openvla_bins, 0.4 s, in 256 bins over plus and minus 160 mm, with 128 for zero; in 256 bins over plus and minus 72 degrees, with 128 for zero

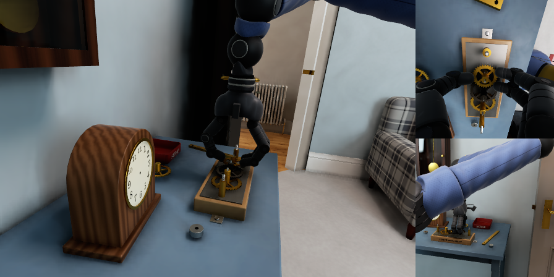R 63 58 615, -7 95 32, 97 14 -22, 38, tips 0 -32 159, 15 28 160, -15 28 160. Base. Camera 299, 7 -95 -32

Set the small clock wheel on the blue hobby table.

129 108 121 128 128 128 38 128 128 128 128 128 128 128 128 128 128 128 128
